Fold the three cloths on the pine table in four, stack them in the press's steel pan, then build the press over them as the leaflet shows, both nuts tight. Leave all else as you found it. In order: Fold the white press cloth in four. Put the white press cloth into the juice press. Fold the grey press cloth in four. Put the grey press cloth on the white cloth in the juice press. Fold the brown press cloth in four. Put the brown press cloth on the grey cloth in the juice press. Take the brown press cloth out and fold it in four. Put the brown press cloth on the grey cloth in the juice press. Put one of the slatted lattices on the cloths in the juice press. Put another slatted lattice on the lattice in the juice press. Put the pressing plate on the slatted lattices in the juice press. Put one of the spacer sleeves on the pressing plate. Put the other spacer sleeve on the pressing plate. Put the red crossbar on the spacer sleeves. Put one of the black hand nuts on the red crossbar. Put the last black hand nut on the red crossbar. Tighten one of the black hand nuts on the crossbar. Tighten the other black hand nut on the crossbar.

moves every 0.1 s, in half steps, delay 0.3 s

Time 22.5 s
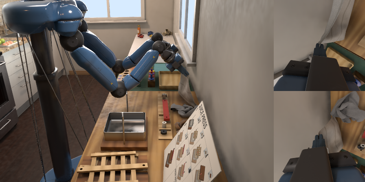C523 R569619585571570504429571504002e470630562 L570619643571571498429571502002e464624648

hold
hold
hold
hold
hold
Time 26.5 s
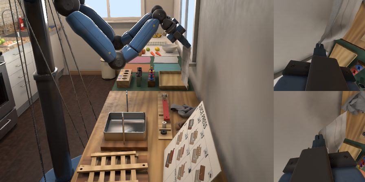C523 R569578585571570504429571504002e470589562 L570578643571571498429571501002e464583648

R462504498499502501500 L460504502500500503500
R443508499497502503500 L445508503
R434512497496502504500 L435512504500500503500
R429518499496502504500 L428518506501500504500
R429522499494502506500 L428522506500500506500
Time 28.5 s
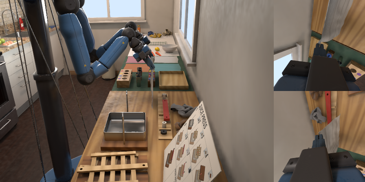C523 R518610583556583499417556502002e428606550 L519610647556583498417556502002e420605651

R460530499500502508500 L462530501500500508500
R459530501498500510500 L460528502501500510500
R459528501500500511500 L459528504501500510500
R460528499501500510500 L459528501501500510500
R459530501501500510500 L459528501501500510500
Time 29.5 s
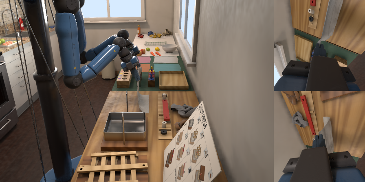C523 R496627584541591499409541503002e414607541 L497627648540592498408540502002e401607651

R459542501501500510500 L460540502500500511500
R459542501500500511500 L460540502500500511500
R462540501500500511500 L460540502501500510500
R462540501501500510500 L460542502501500510500
R459540501501500510500 L460540502501500510500
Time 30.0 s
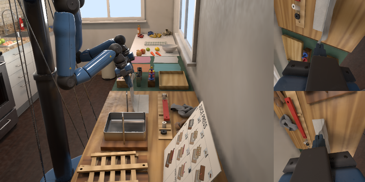C523 R484638584531595499405531502002e408606535 L486638648531595499405531502002e391606652

R459538501500500511500 L462536501500500508500
R462536501498500510500 L462536501500500508500
R465534501500500508500 L462536501501500510500
R462534501501500510500 L463534502501500510500
R462534501501500510500 L463532502500500508500
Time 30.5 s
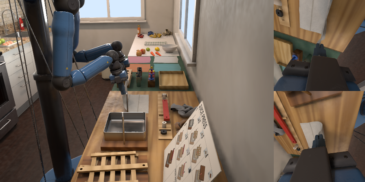C523 R474649584522597499403522503002e404604530 L475649648522598499402522503002e383604652

R465532501500500508500 L463532502500500508500
R467528501500500508500 L467528501500500508500
R473524501501500507500 L473524501500500508500
R480518500500500506500 L479518501
R486514500500500506500 L484514501501500504500
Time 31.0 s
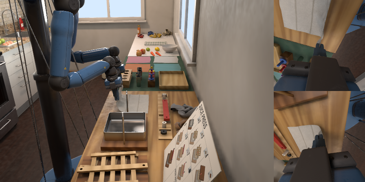C523 R464657585515599500401515503002e402603526 L465658648514599499401514503002e378603652

R492508500
hold
hold
R504488499 L506488500
R511478497 L513478499
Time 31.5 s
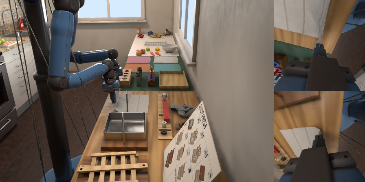C523 R460662585511599500401511503002e402603524 L461661649510599500401510503002e376602652

R518472496500500503500 L521470496500498503500
R524468496 L527464496
R530470496500500503500 L533466496500500503500
R533476494499500504500 L537472495500502506500
R535484494499500504500 L541482494500500506500
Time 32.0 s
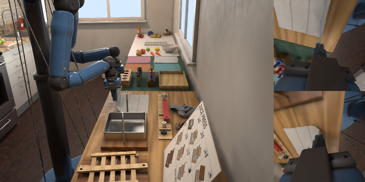C523 R463656584510600500400510503002e402603526 L465656648509600500400509502002e379603652

R538492494498500507500 L543492495500500506500
R541498494498500507500 L545496495500500508500
R544500494500500508500 L548498495501500510500
R545502492500500508500 L550500494501500510500
R547502494500500508500 L548500492500500508500
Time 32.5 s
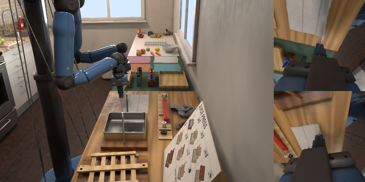C523 R473652583505600500400505502002e406605534 L476651647504600499400504502002e393606652

R543504495498500510500 L544502494500500508500
R541508494498502510500 L543506495501500510500
R538516494500502511500 L543514495501502510500
R537522495501502510500 L540522495500502508500
R535528494500502508500 L538530494498502510500
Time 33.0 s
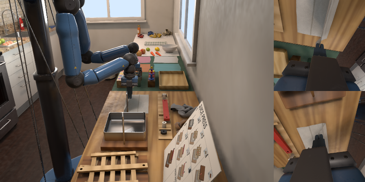C523 R486653581494600500400494503002e420607545 L490652645494600500400494502002e415606650

R535530494498500510500 L537534495500502511500
R531532495500500511500 L535534496501500510500
R530532496501502510500 L534534498501500510500
R527532496500502508500 L531534498501502510500
R524532496498502510500 L528534498500502508500
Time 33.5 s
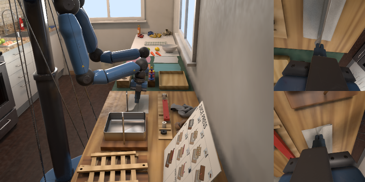C523 R495660580485599500401485504002e429606549 L500659643484599500401484504002e428603649

R521530496498502510500 L523534498500502508500
R518528499498502507500 L518530499500502508500
R513522499500500506500 L516524499
R509514497501500504500 L511516500500500503500
R504506499 L504508501
